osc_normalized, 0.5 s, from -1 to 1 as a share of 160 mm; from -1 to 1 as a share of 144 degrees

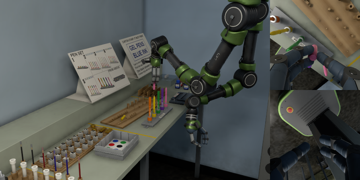R 249 43 735, -50 -6 -86, -44 -84 32, 17, tips 0 -18 145, 12 16 147, -12 16 147. L 561 3 1050, 2 7 -100, 56 -83 -5, 3, tips 0 11 145, 12 -10 147, -12 -8 147. Base. Camera -111 1621 1545, 42 -86 -30, -90 -44 0

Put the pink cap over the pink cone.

[0.000, -0.002, 0.000, 0.000, 0.000, 0.000, 0.73, 0.000, 0.000, 0.000, 0.000, 0.000, 0.000, 0.000, 0.000, 0.000, -0.194, -0.345, -0.020, -0.020, 0.004, 0.023, 1.00, 0.000, 0.000, 0.000, 0.000, 0.000, 0.000, 0.000, 0.000, 0.000, 0.000, 0.000, 0.000]
